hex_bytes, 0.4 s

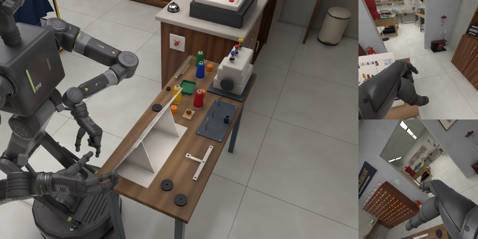R -203 754 550, 69 7 72, 72 -6 -69, 96, tips 15 -12 123, 21 106 124, 4 106 125, -13 107 122, -28 104 102. L -333 994 791, -16 83 -54, -94 4 34, 49, tips 15 -3 125, 15 -90 125, 6 -44 74, -10 -40 66, -22 -39 60. Base. Camera 1240, 2 71 70, 100 -3 0

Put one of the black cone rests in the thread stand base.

8008018028008008000008008008008008008008008008008008008008008008007FF7FF8008008008007DD80080080080080080080080080080080080080080080089BDA07A7
